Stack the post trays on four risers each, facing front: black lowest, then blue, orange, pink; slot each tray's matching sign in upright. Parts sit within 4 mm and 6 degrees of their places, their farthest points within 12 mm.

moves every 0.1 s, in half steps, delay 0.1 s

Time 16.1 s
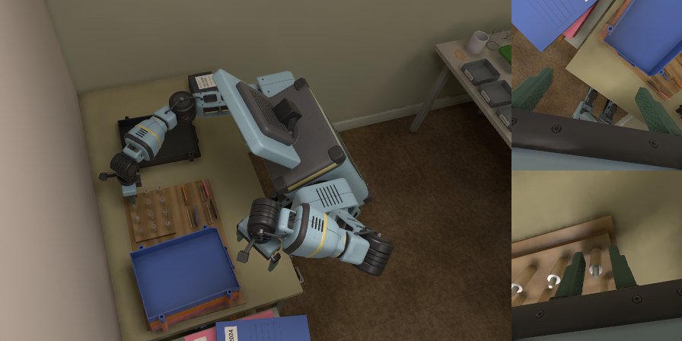C557 R413897472500600499475501597033e459833533 L524801376500600500429500570110e596772368

hold
hold
R501500498500500500468
hold
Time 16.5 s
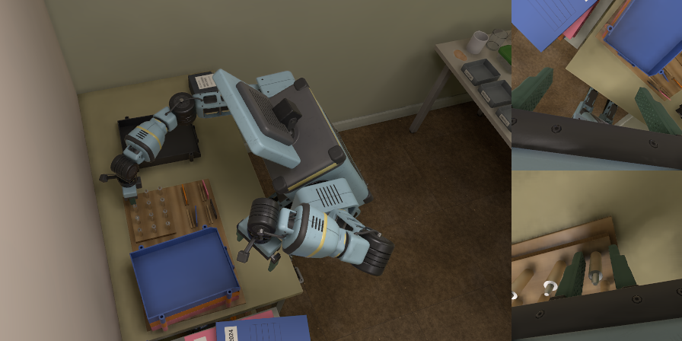C557 R413899472500600499475501597033e459835533 L524801376500600500429500570110e596772368

R500500500
hold
hold
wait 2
R499482502
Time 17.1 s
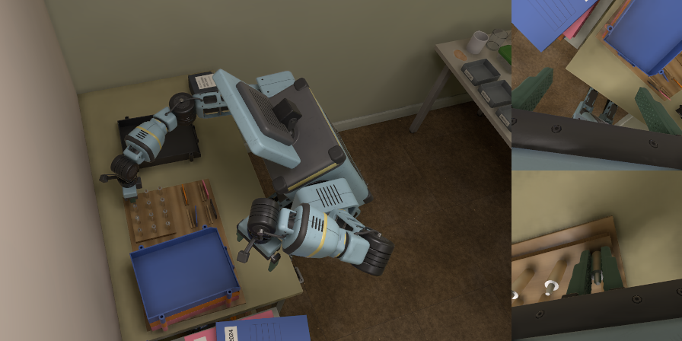C557 R413899472500600499475501597014e459835533 L524801376500600500429500570110e596772368

R498464505
R494454524e496468523
R489456548501502498500
R483460576
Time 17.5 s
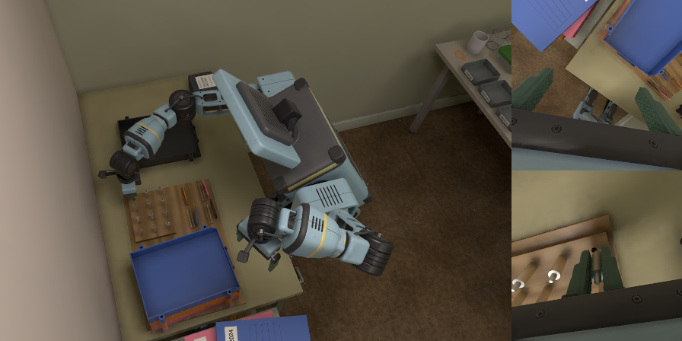C557 R413893474499600500475500597014e459831535 L524801376500600500429500570110e596772368

R480470598501502498500
R475476609500502500500
R474482611500504500500e507486587
R474484611
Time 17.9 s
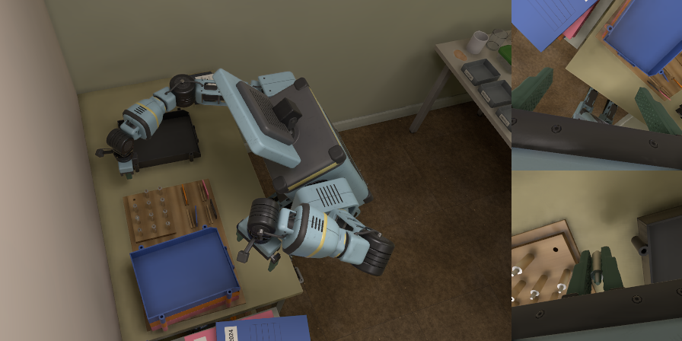C557 R409886493500600499476500597014e458827552 L524801377500600500429500570110e596772368

R475486609
R475486609500502500500
R476488612500504500500
R476488612e517490556
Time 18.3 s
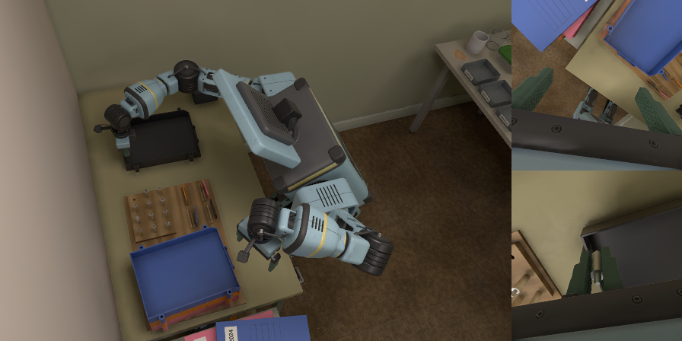C557 R403882517500600499478501598014e461826568 L524801376500600500429500570110e596772368

R475490609500502500500
R474490611500504500500
R474492611
R475496609
